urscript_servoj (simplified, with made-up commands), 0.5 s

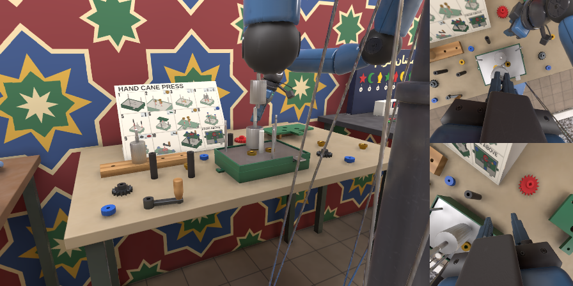R joints -18 7 84 9 -73 -28, 515 -36 132, 24 24 -94, 71 -71 0, 42. L joints -31 -11 140 -2 -109 3, 354 61 326, 30 -15 -94, -44 -90 0, 8. Torso joints 845. Base. Camera -348 510 337, 88 -38 -29, -40 -92 -2
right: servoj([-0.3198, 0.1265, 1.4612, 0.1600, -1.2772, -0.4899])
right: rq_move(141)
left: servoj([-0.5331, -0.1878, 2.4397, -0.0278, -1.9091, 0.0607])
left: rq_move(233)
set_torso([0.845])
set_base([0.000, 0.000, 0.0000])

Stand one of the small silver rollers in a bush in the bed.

right: servoj([-0.3202, 0.1249, 1.4628, 0.1600, -1.2765, -0.4897])
left: servoj([-0.6669, -0.1746, 2.2853, -0.0472, -1.7590, 0.1054])
left: rq_move(254)
set_base([0.000, 0.000, -0.0001])
